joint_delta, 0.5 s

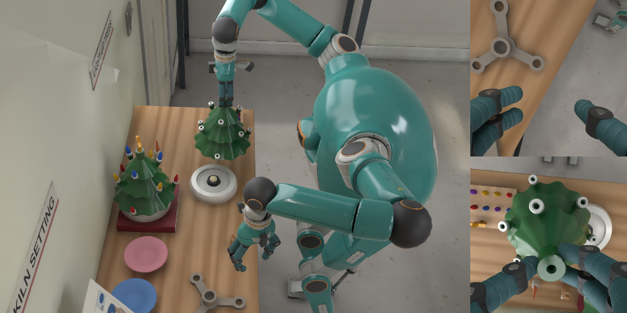R joints 127 55 -75 104 116 -95 -19, 417 -63 273, -1 0 -100, -15 99 0, 15, tips 0 -16 145, 12 17 147, -12 16 146. L joints 80 124 -58 120 -66 84 -135, 329 452 200, 0 0 -100, -91 -42 0, 48, tips 0 33 146, 12 -32 147, -12 -32 147. Torso joints 436. Base. Camera 402 1207 1282, -2 -71 -70, -100 -2 4

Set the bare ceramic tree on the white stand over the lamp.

R483457480436461518484485t500523489i500480492m500482492 L500502500501501499499500t500500500i500500500m500500500
